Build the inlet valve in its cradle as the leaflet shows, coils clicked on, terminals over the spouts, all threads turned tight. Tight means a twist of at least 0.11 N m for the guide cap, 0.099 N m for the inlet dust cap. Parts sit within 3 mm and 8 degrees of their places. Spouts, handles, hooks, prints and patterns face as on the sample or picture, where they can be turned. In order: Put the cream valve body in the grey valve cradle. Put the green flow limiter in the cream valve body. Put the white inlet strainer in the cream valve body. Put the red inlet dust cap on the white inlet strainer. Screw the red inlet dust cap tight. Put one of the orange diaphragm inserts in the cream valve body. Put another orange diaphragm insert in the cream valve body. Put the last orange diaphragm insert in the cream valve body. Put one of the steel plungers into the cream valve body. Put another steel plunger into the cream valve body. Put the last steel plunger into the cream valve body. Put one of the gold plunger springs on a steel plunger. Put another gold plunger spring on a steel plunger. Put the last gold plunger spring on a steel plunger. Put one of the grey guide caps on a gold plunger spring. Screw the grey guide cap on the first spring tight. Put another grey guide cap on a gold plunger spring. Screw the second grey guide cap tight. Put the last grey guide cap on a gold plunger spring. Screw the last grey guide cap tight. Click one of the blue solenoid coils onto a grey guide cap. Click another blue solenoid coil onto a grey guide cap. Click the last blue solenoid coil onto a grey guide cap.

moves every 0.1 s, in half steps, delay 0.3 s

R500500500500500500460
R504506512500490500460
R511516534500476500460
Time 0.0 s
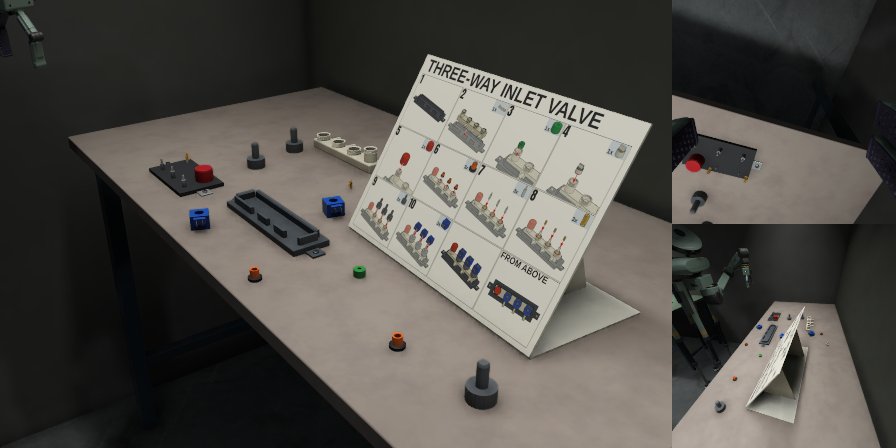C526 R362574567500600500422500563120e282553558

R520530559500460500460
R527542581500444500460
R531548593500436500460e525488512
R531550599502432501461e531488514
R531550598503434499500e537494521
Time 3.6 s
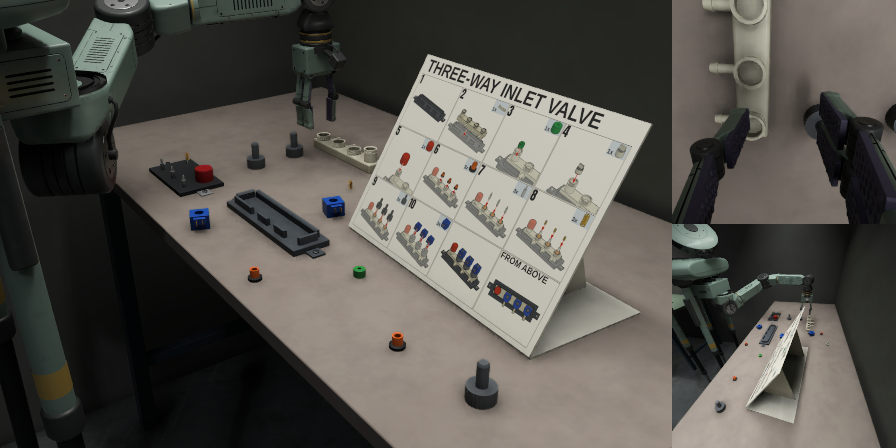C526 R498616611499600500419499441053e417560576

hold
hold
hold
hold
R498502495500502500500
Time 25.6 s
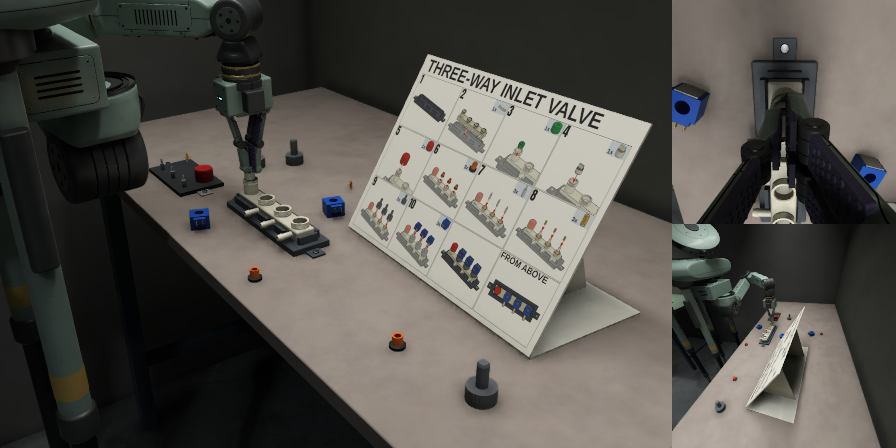C526 R461615546500600501583500555002e372557562

R500524500
R499522497
R499520497
hold
R500516500
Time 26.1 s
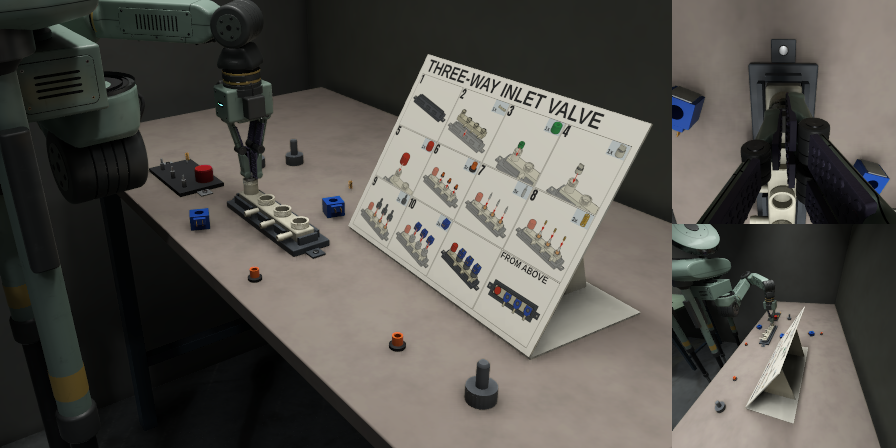C526 R461618546500600501583499556002e372558562

hold
R500514500
R500508500
R501502498497500501510
R501500498497500501508
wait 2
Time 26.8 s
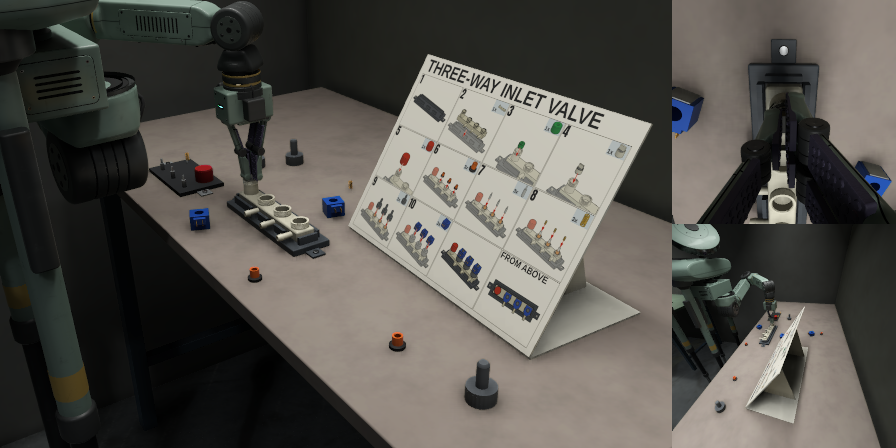C526 R461618546500600501583500556002e373558562

R500496500
R500482500
R496468505500502500533e493498497
R481466523500506500500e478510491
R464472544500512500500
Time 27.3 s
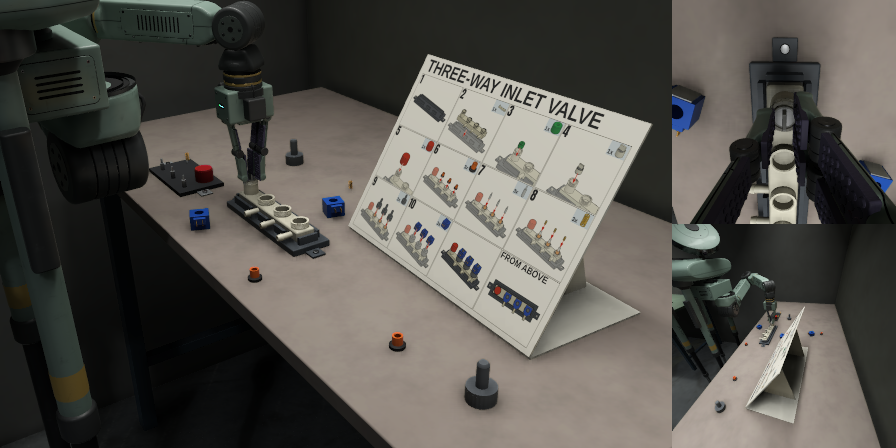C526 R461617546500600500583501555014e373557562

R445486565500518500500
R434502578500522500500
R430514582500524500500e439536464
R430524582502522501500e445520458
R437534575502520501500e457524467
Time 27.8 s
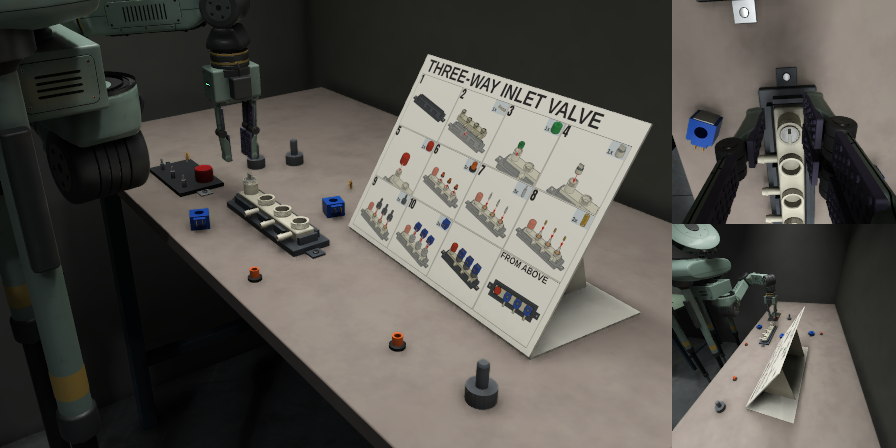C526 R453611557500600500589500547038e361565557

R448542564502518501500e467538479
R467542543502512501500
R485532518
R496518505502502501500
hold
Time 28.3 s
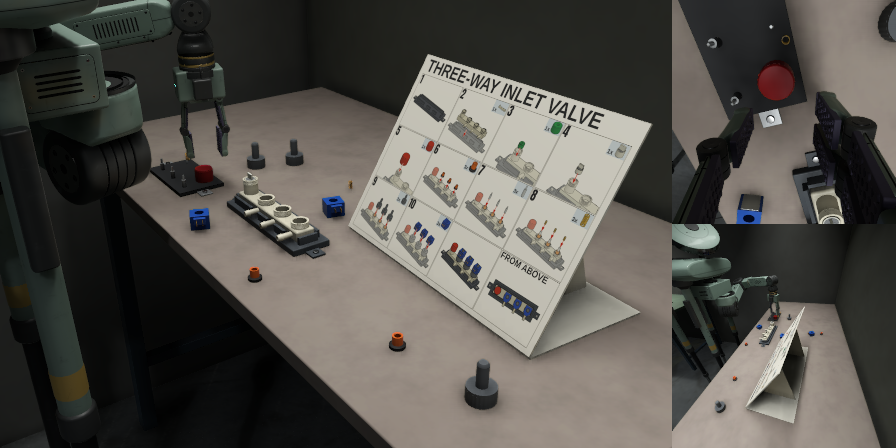C526 R436619576501600499596500530047e351573550

hold
R500500500
R500502500
R500510500
R500520500
R500524500
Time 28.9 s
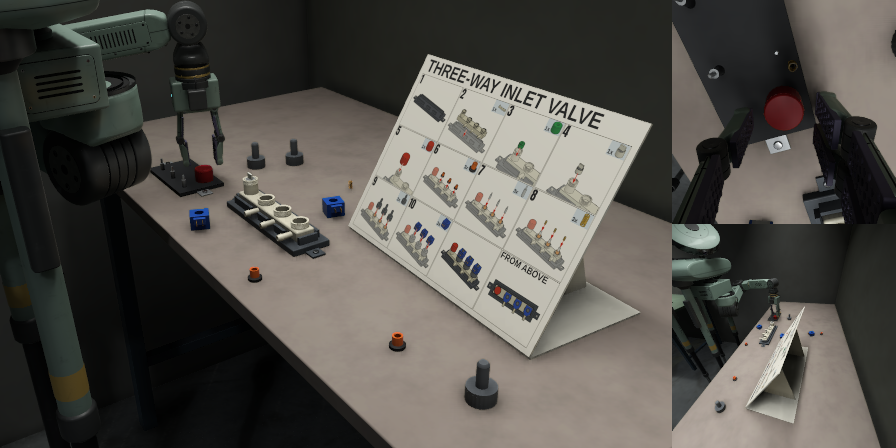C526 R435622577500600500596500528047e350575550

R500524500
R500516500
R500508500500500500480
hold
hold
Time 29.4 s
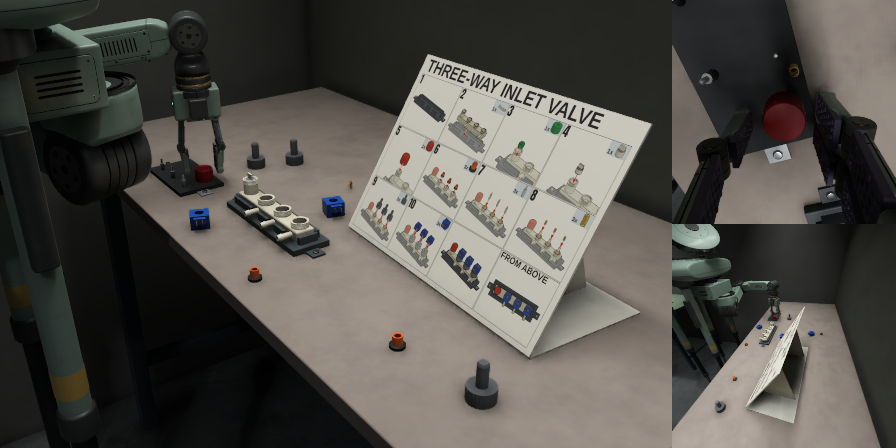C526 R435627577500600500596500528047e350577550

hold
hold
hold
R500498500
R500484500
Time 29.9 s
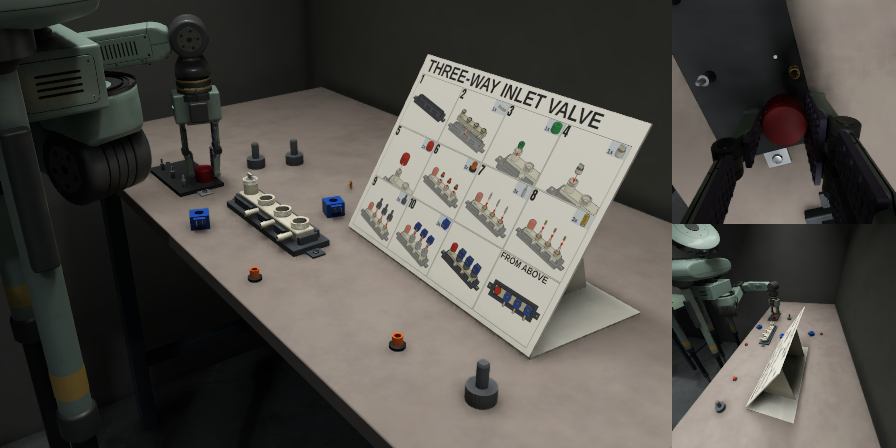C526 R435628577500600500596500528032e350577550

R503468497500498500500
R515452482500490500500
R530444466500478500500
R544446446499464502500
R559450430500454500500
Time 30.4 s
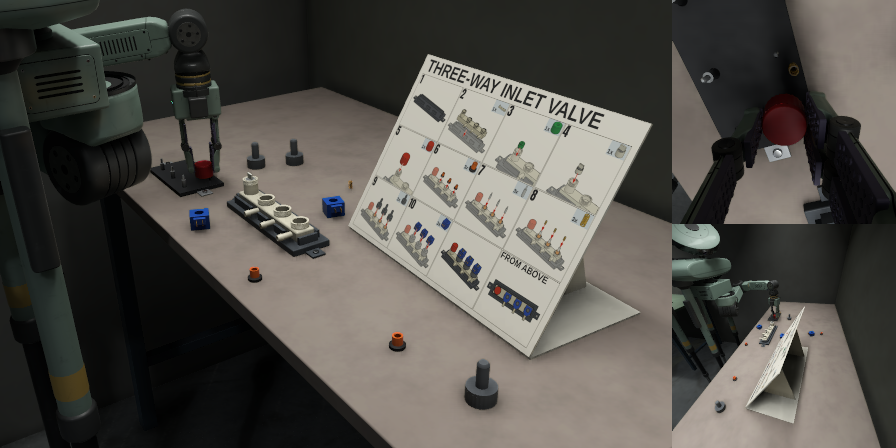C526 R436623576500600500596500530032e351573550

R566456422498450499500
R567464419498448499500e556434517
R567480421498448499500e562468534
R562494427498452499500e564502550
R543510450499468497500e547514539
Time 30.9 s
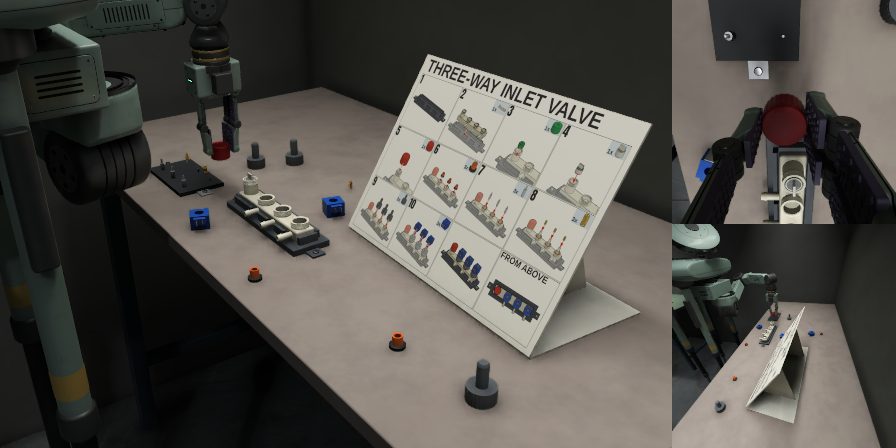C526 R450609560499600501578500563032e362555553

R523520474499484497500
R508516490498494499500
hold
hold
hold
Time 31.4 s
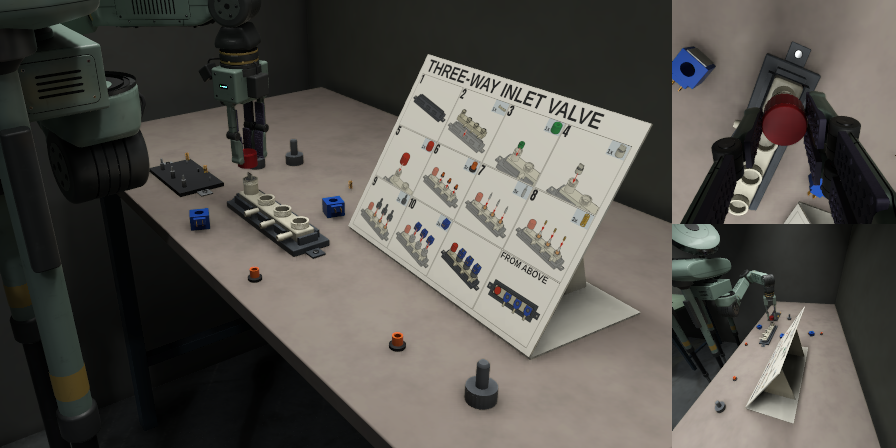C526 R461610546500600500556500583032e372555561

R500508500
R500514500
R500516500
R500514500
R500516500
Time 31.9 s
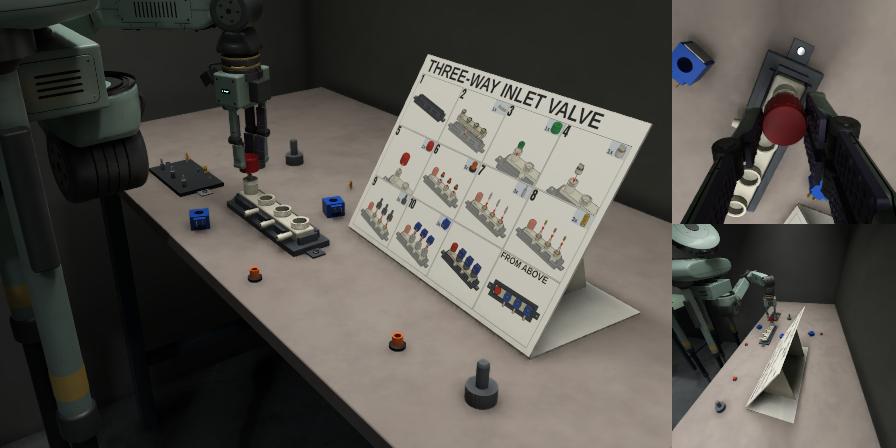C526 R461612546500600500556500583032e373555561

R499518502
R500514500
R500510500
R500506500
hold
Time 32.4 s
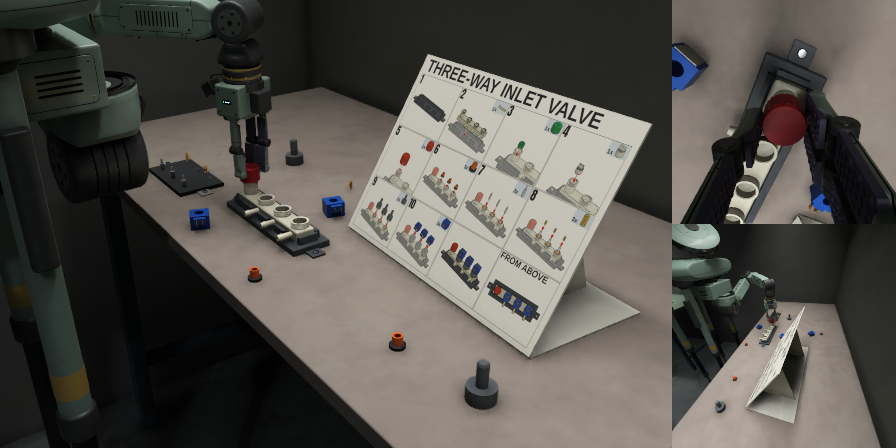C526 R461616546500600500556500583032e373557562

hold
R500504500500548500500
R500504500500598500500e508560529
R500504500500620500500
R500504500500620500500
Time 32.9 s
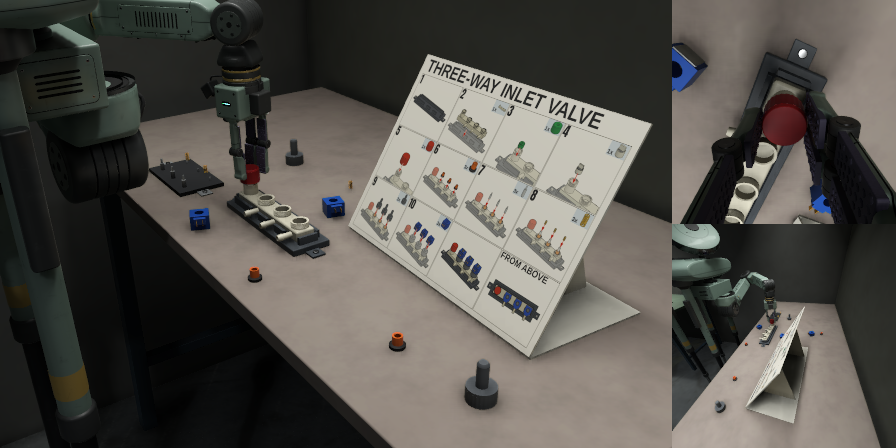C526 R461616546500600500565500576032e372558562

R500504500500622500500e510534514
R502504501500620500500e506504502
R502504501500622500500e501506503
R500504500500622500500e502504501
R500504500500622500500e501498498
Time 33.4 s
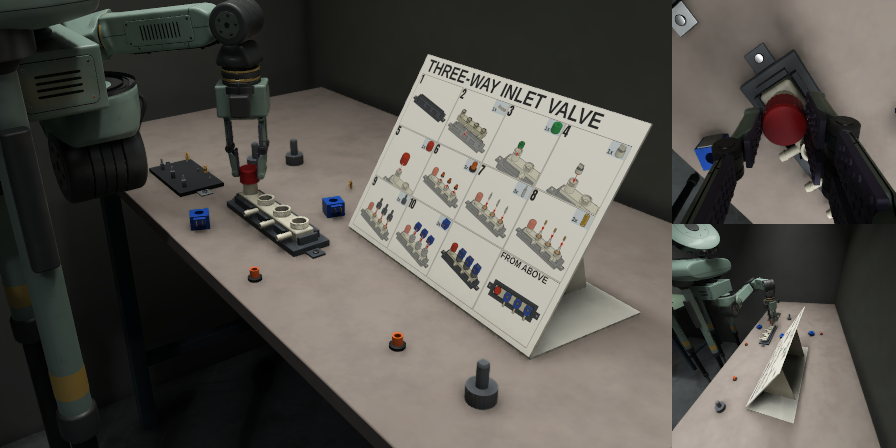C526 R461616546500600500597500476032e375570568

R500504500500622500500e502504501
R500504500500618500500e502504501
R500504500500620500500e503510503
R500504500500620500500e502502501
R502504501500622500500e501494498
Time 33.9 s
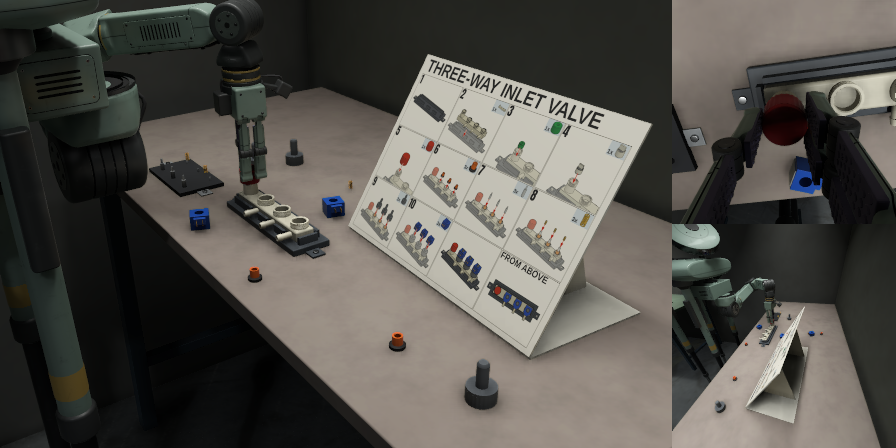C526 R461616546500600500522500402032e375570568

R500502500500622500500e504504501
R500502500500620500500e502502501
R500502500500620500500e501496498
R500502500500620500500e502500501
R500502500500622500500e502502501
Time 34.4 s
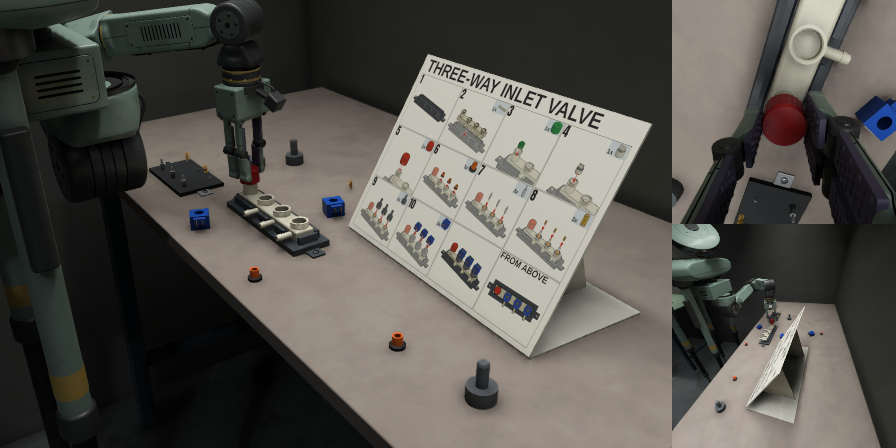C526 R461616546500600500423500437032e375571568

R500502500500618500500e500500500
R500502500500618500500e500500500
R500502500500620500500e500500500
R500502500500618500500e500500500
R500502500500618500500e498498499
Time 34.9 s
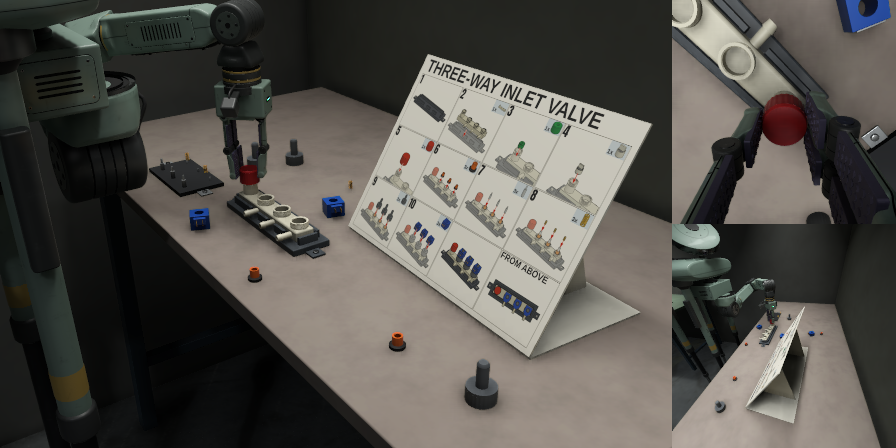C526 R461616546500600500409500541032e375571568

R500502500500620500500e504516506
R500502500500612500510
R502502501500572500508
R500502500500528500500
hold
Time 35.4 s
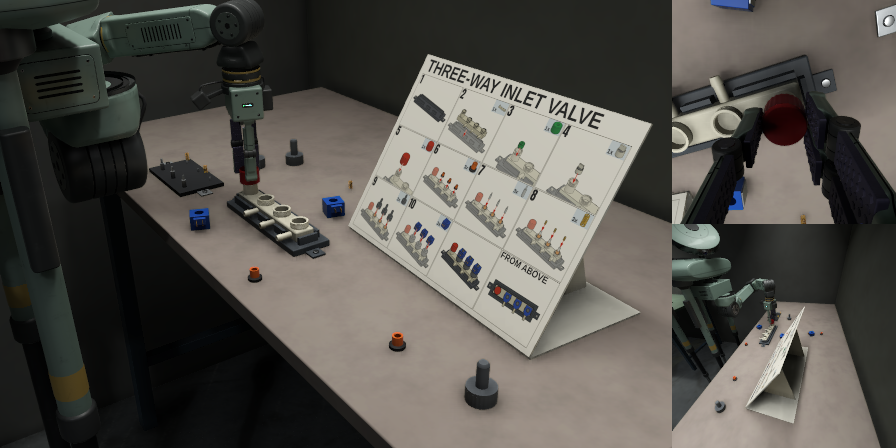C526 R461617546500600500500500600033e376574569

R500500500500492500500
R502500501500454500500
R502498501500412500500e485452484
R500498500500390500500
R498498499500388500500
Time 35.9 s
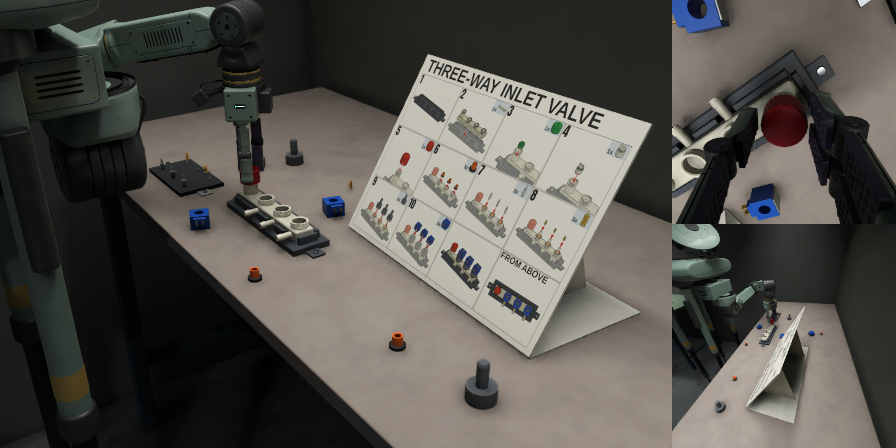C526 R461617546500600500491500600040e376575570

R500500500500388500500e484438470
R500500500501388498500e487446472
R500500500501388498500e493474485
R500500500500386500500e496496499
R500500500500386500500e502500501
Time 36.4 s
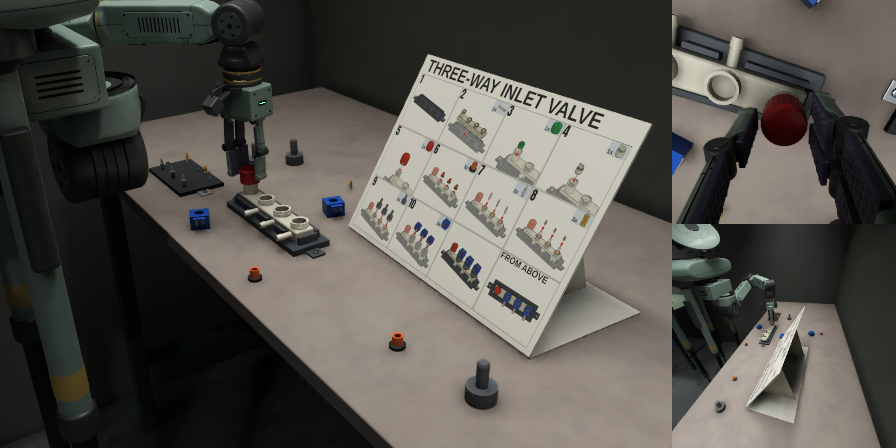C526 R461617546500600500411499545040e373559563

R500500500500388500500e499502502
R500500500500390500500e497502501
R499500502500388500500e497496497
R500500500500388500500e498500499
R500500500500386500500e499508504
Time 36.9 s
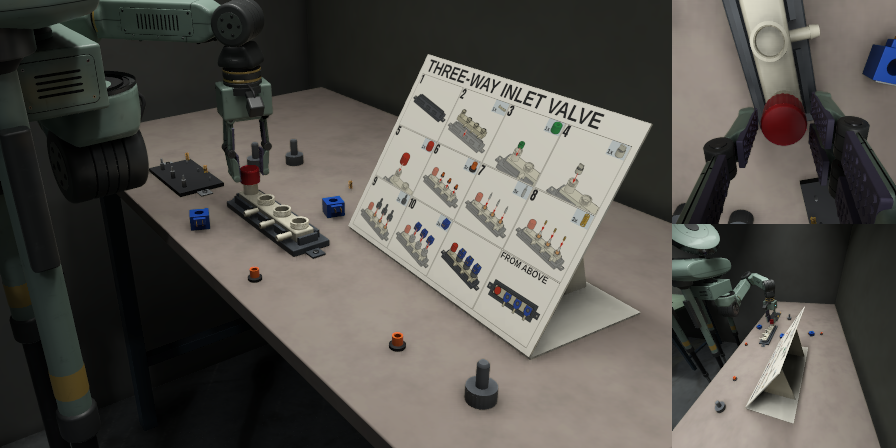C526 R461617546500600500416500446040e373558563

R500500500500388500500e498500499
R500500500500388500500e498500499
R500500500500386500500e499494497
R500500500500388500500e499496497
R500500500502390501500e503504503
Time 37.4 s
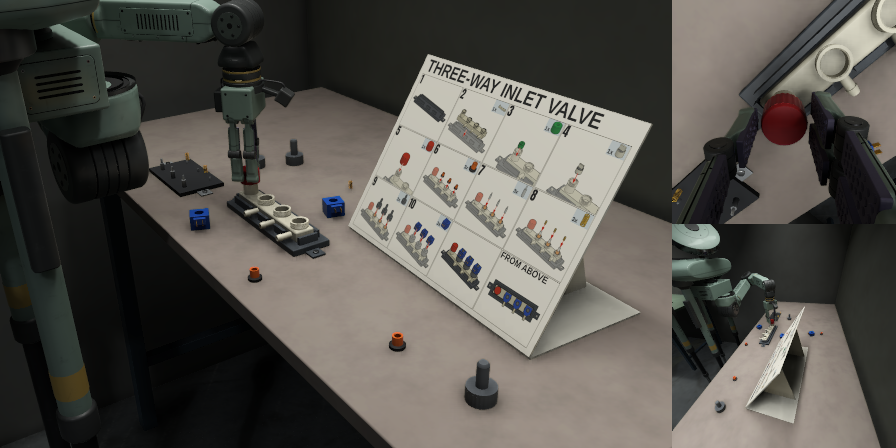C526 R461617546500600500503500400040e373558562

R500500500502386501500e499502502
R500500500500388500500e498500499
R500500500500394500486e500512506
R500500500500432500500e501518509
R500500500500476500500
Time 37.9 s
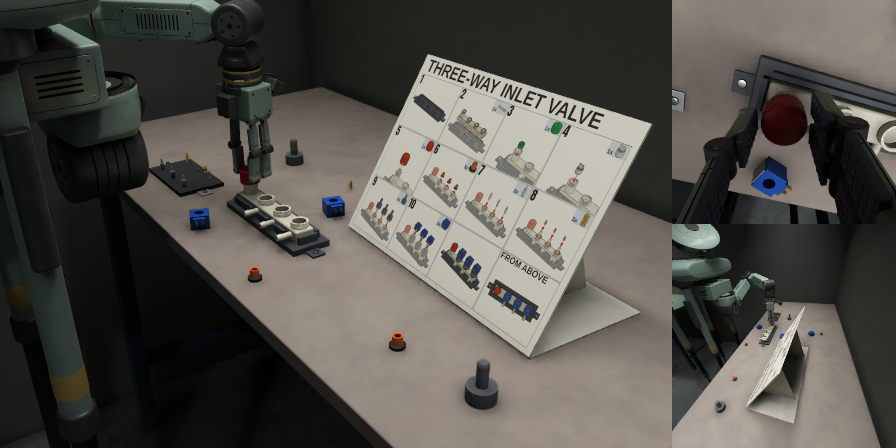C526 R461617546500600500587500452040e373558562

hold
hold
hold
R500500500500508500500
R500500500500546500500
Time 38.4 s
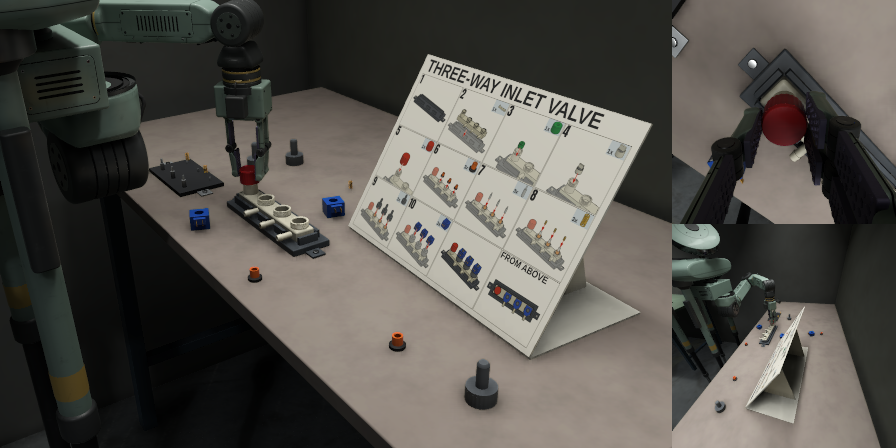C526 R461617546500600500598500480032e373560563

R500502500500588500500
R500502500500608500500
R500502500500612500500e508542518
R500502500500610500500e507522509
R500502500500612500500e500502500
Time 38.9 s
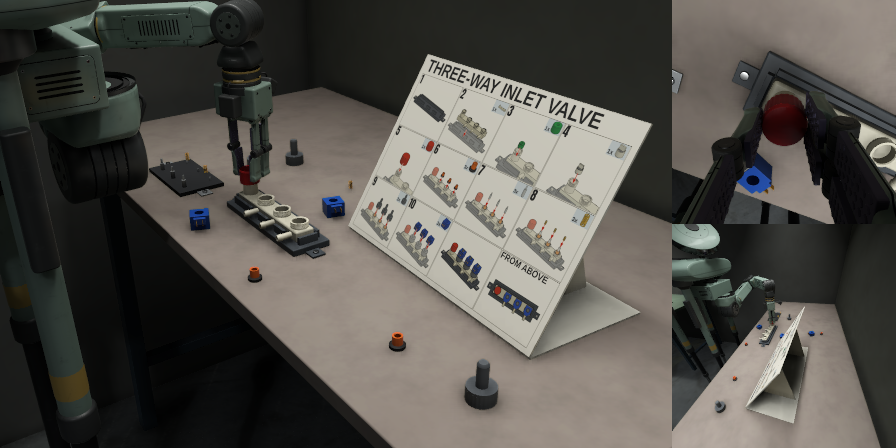C526 R461617546500600500574500432032e374568567

R500502500500612500500e500502500
R500502500500612500500e500500500
R500502500500614500500e501496498
R500502500500612500500e500502500
R500502500500612500500e501498498
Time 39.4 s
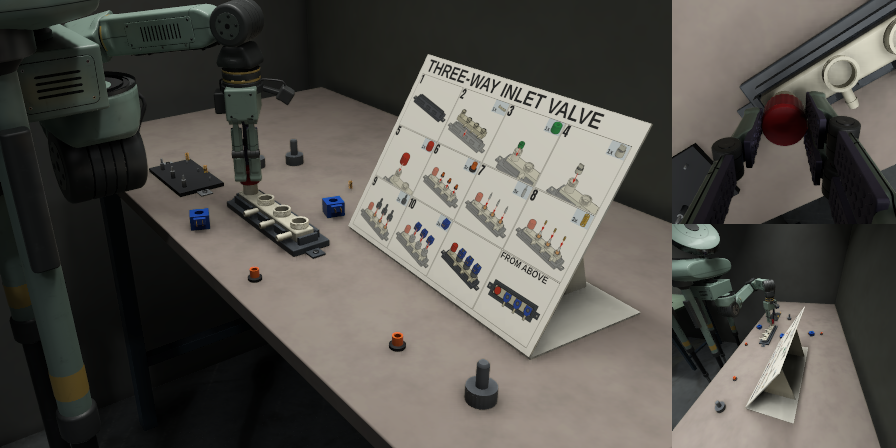C526 R461617546500600500480500402032e375571568

R500502500500610500500e504500500
R500502500500612500500e500500500
R500502500500610500500e501496498
R500502500500610500500e502502501
R500502500500612500500e501508503
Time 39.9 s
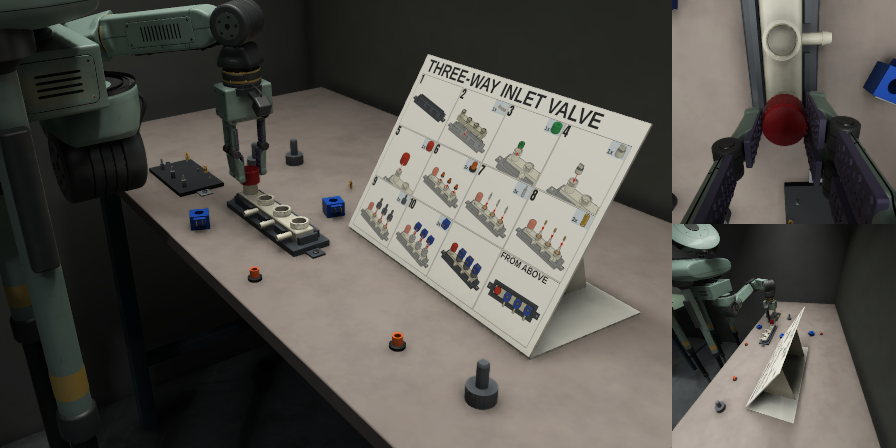C526 R461617546500600500405500468032e375571568

R502502501500614500500e505510504
R502502501500612500500e500498500
R500502500500612500500e500500500
R500502500500612500500e500500500
R500502500500612500500e506518507
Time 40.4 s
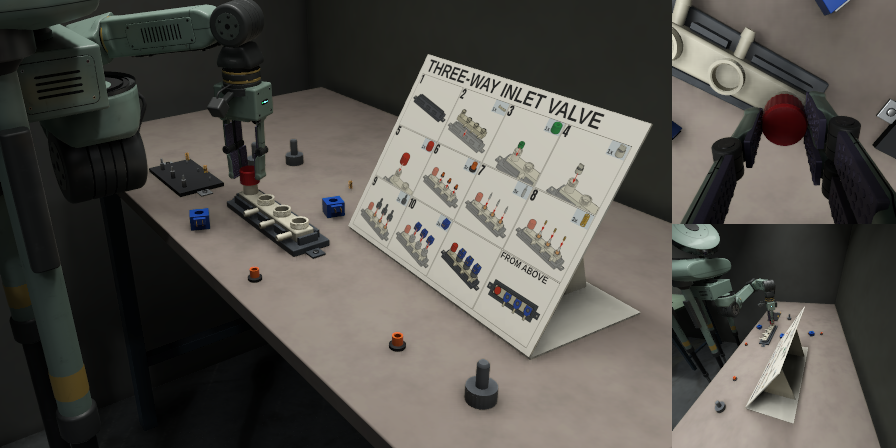C526 R461617546500600500424500564032e375571568

R500502500500604500510
R500500500500568500508
hold
hold
hold
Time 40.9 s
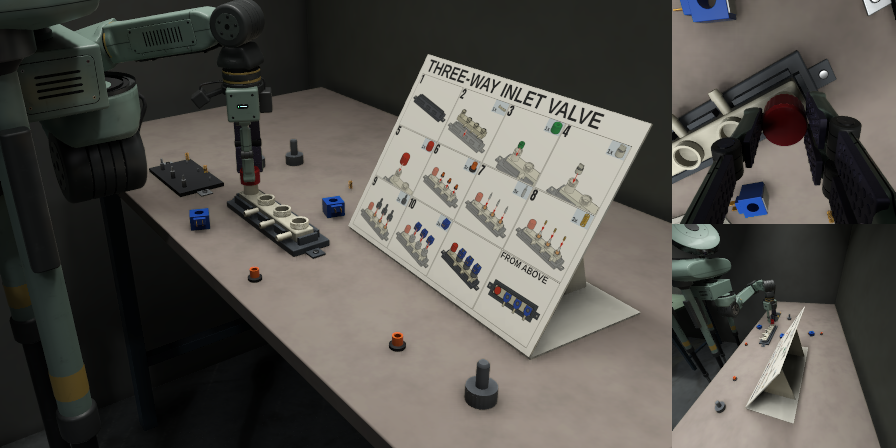C526 R461617546500600500503500600037e377577570

R500500500500500500500
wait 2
R500500500500454500500
R500500500500408500500e486450482
R500500500500392500500
R500500500500390500500
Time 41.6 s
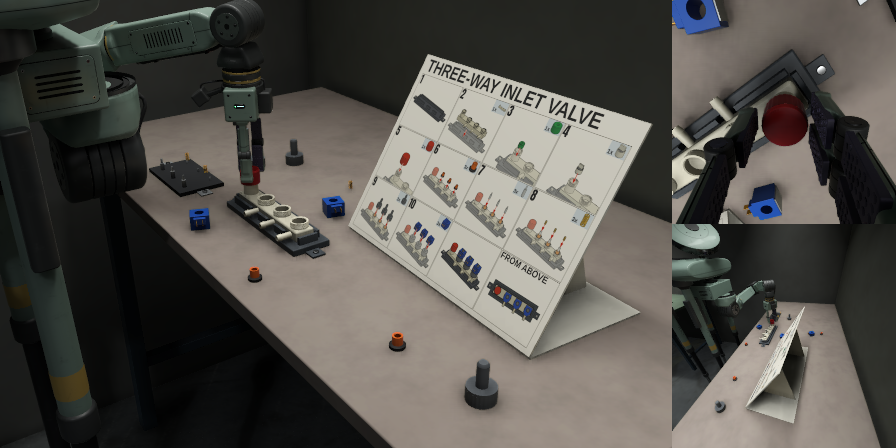C526 R461617546500600500491500600040e376575570

R500500500500388500500e487438472
R500500500500388500500
R500498500500388500500e493470485
R500498500501388498500e498502499
R501500503501388498500e498500499
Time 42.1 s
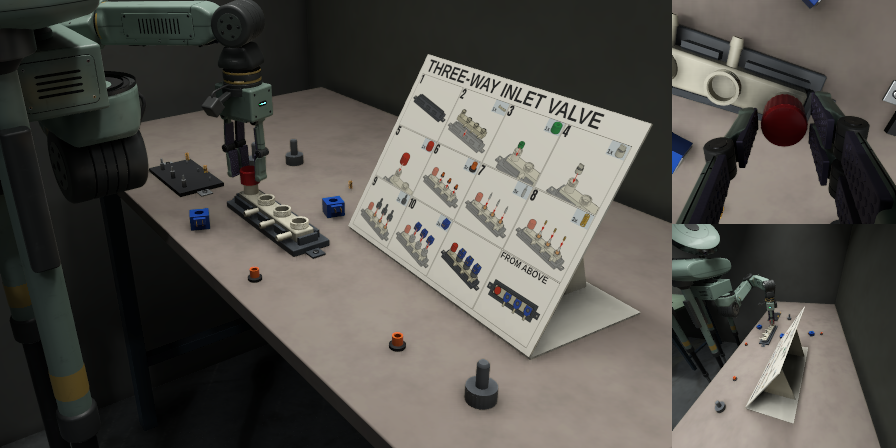C526 R461617546500600500411499545040e373559563

R500500500500388500500e500500500
R500500500500386500500e499496497
R500500500500388500500e496498499
R499500502500388500500e499508504
R500500500500390500500e499502502
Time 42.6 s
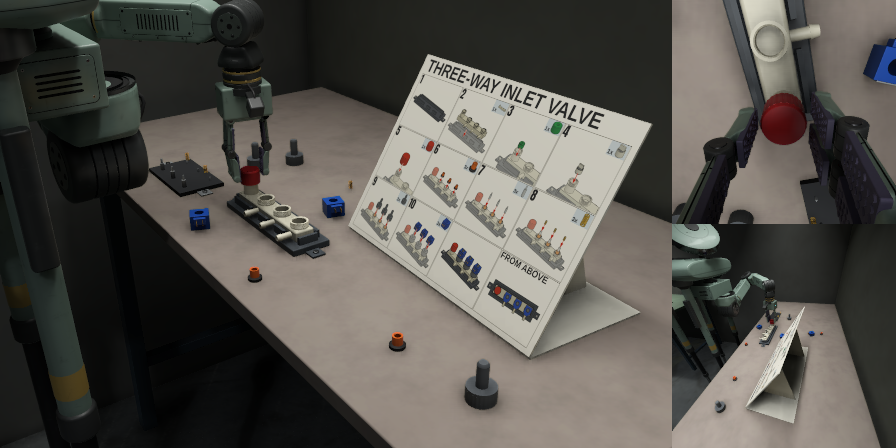C526 R462617546500600500416500446040e373558562

R500500500500388500500e498498499
R500500500500386500500e498498499
R500502500500390500500e500500500
R500500500500388500500e500502500
R500500500500386500500e499504502
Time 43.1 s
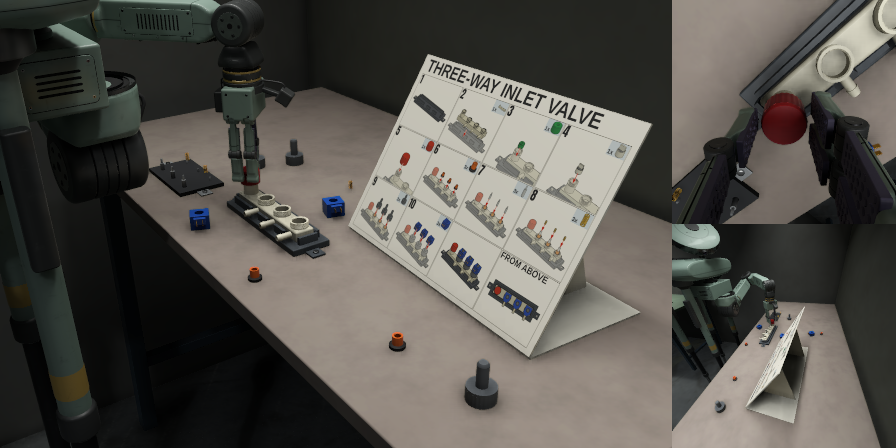C526 R461617546500600500503500400040e373558562

R500500500500386500500e499494497
R500500500500386500500e498498499
R498500499500394500486e500502500
R500500500500436500500e501504503
R500500500500474500500
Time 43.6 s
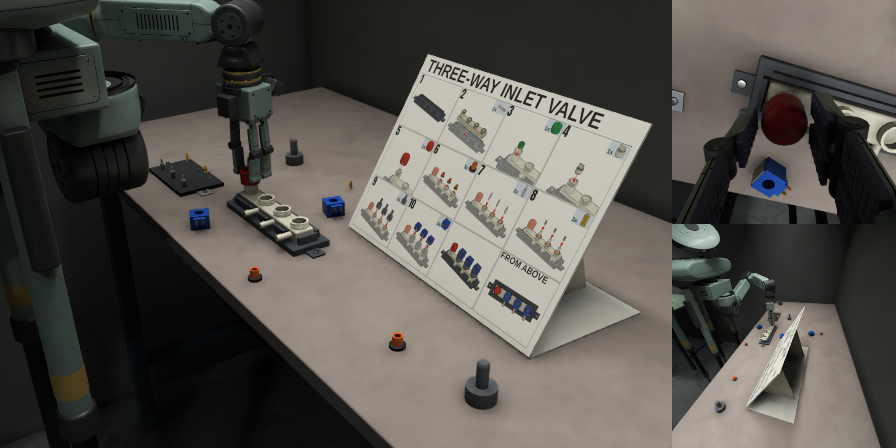C526 R461617547500600500588500453040e372558562

hold
hold
hold
R500500500500508500500
R500502500500546500500
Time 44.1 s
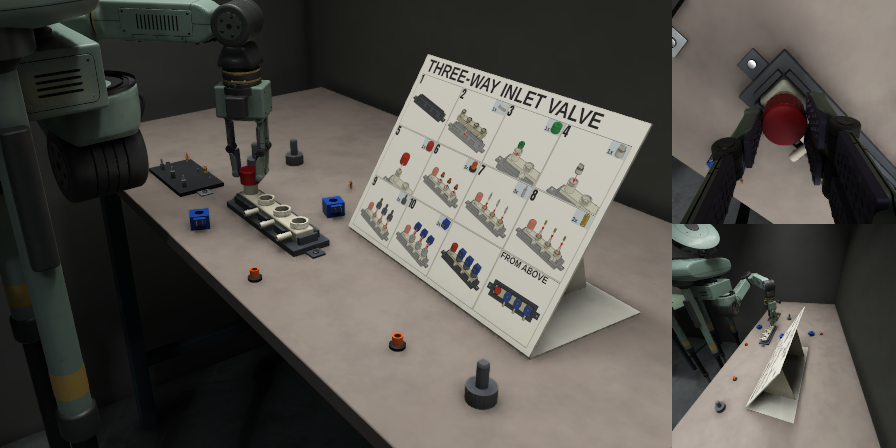C526 R461617547500600500598500480032e372558562

R500502500500588500500
R500502500500610500500
R500502500500612500500
R500502500500612500500e508530512
R500502500500614500500e504516506
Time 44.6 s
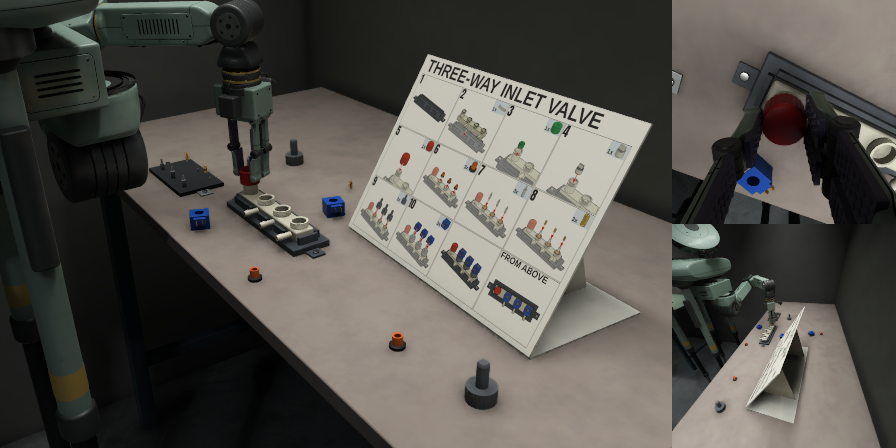C526 R461617547500600500574500433032e374566566

R500502500500610500500e501508503
R500502500500612500500e498500499
R500502500500614500500e498500499
R500502500500612500500e499496497
R500502500500612500500e503498499
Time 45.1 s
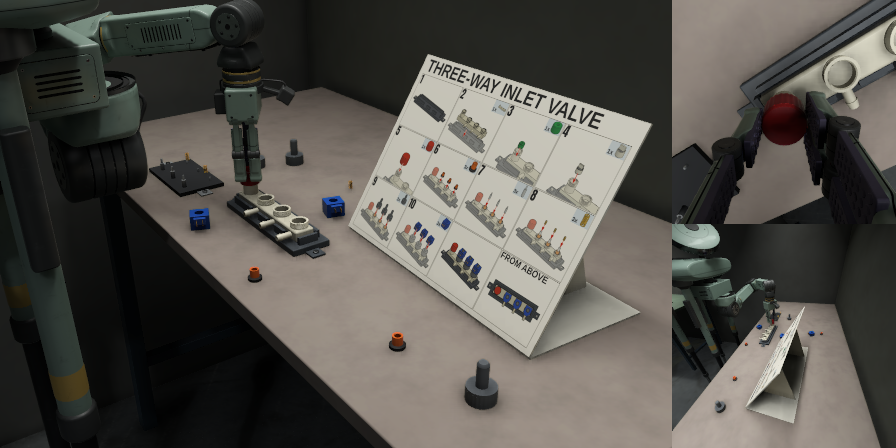C526 R461617547500600500480500402032e375571568

R500502500500612500500e500500500
R500502500500612500500e501496498
R500502500500614500500e502504501
R500502500500610500500e504506501
R500502500500614500500e503510503
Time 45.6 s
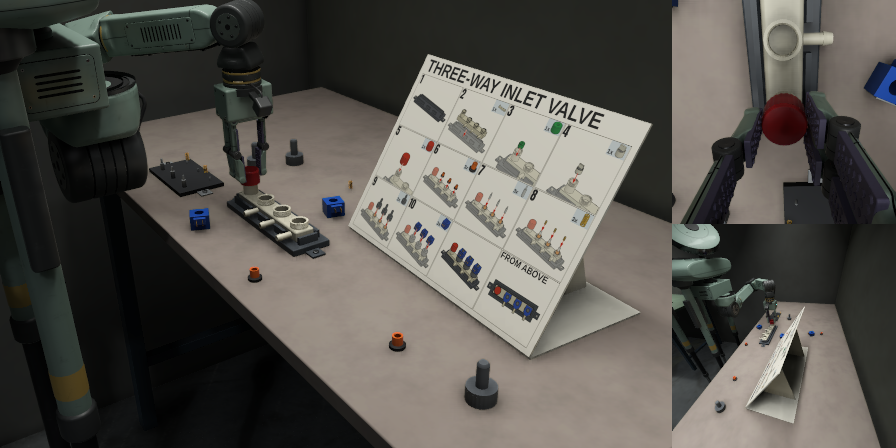C526 R461617546500600500403500477032e375570568

R500502500500614500500e501496498
R500502500500612500500e503498499
R500502500500612500500e503498499
R500502500500612500500
R500502500500612500500e513544516
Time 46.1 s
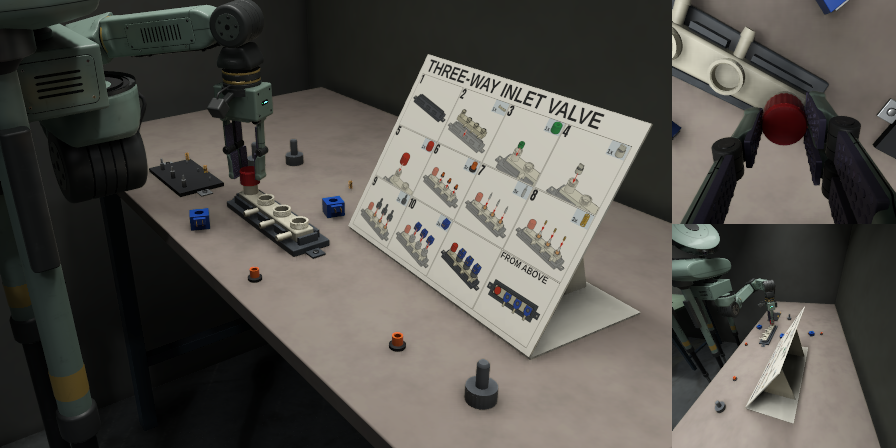C526 R461617546500600500423500564032e375571568

R500502500500606500510
R500500500500564500508
R502500501500524500500
hold
R500500500
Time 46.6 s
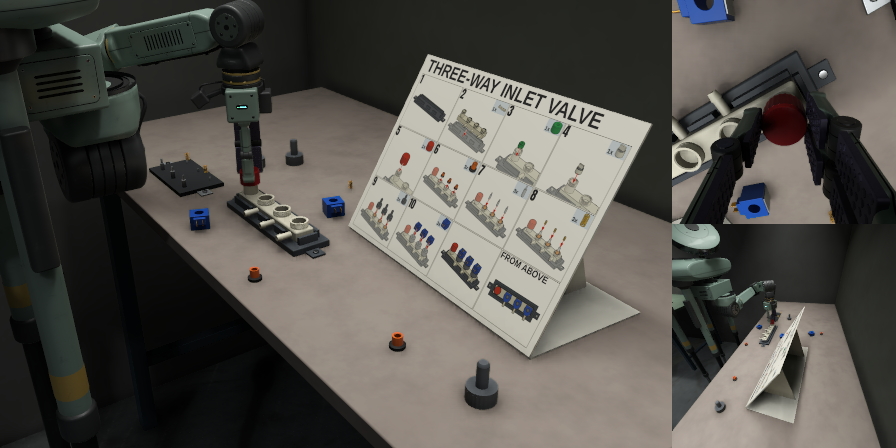C526 R461617546500600500503500600039e378580571

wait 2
R500500500500450500500
R500500500500402500500e484444481
R500498500500384500500
R500500500500380500500
R500500500500380500500
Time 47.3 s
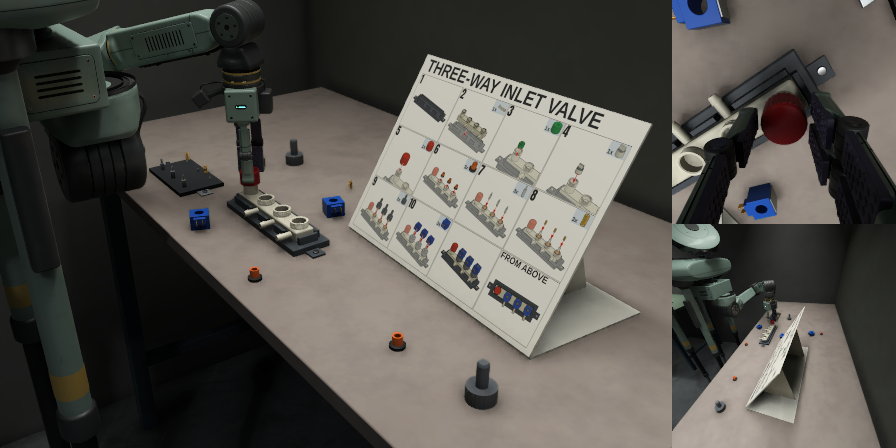C526 R461617547500600500480500598040e376575570

R500500500500380500500e488434470
R500500500500380500500e490448475
R500500500501382498500e497476486
R500500500501382498500e496502499
R500500500500382500500e499508504
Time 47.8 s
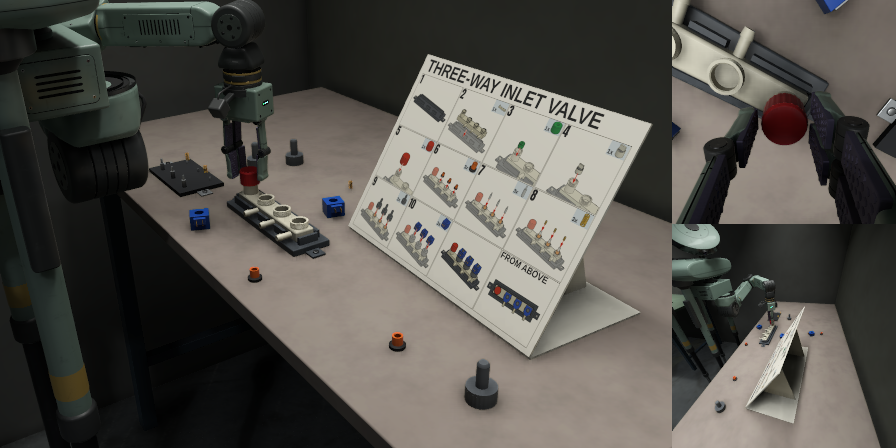C526 R461617546499600500404499527040e373559563

R500500500498380499500e500502500
R500500500500380500500e500500500
R500500500500382500500e501506503
R500500500500380500500e499502502
R499500502500380500500e498498499
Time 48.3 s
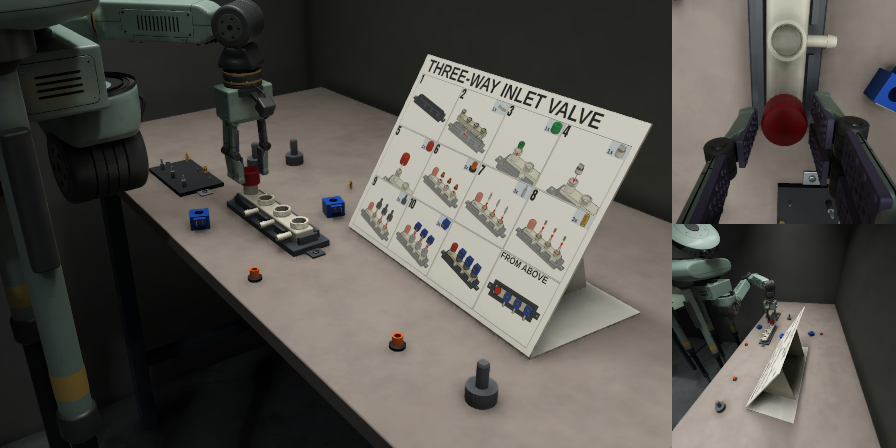C526 R462617546500600500432500426040e373559563

R500500500500378500500e499496497
R500500500500380500500e500494496
R500500500500380500500e499496497
R500500500500382500500e501506503
R500500500500382500500e499502502
